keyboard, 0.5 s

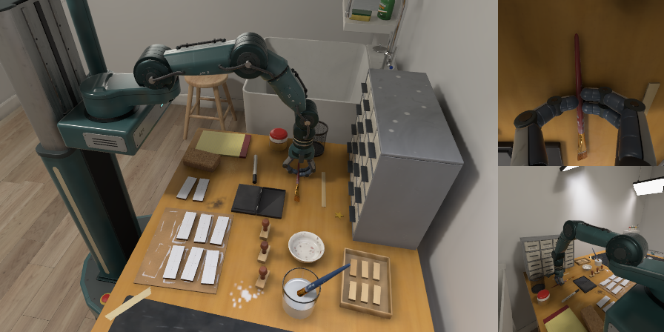R 160 747 804, 0 100 0, 99 0 -13, 3, tips 0 -10 107, 10 7 108, -10 7 108. Camera 746, 0 66 75, 100 0 0

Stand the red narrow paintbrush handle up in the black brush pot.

> d1 r30 x2 index 0 -1 0 middle 0 -1 0
